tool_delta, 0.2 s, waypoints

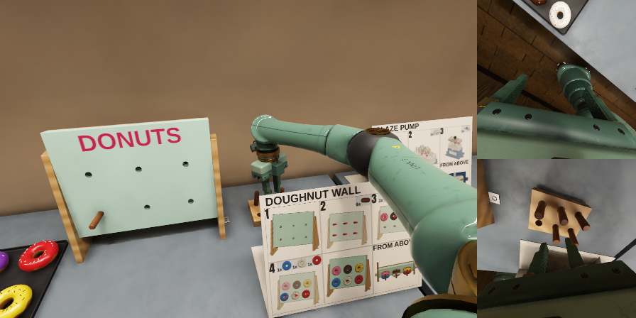R 110 510 523, 16 97 -21, 76 1 65, 34. L -416 308 -23, 0 100 0, 83 0 56, 110. Base. Head -34 36. Camera 628, 0 59 81, 100 0 0

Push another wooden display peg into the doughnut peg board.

R499500530500500500500 L500500500 B500500500
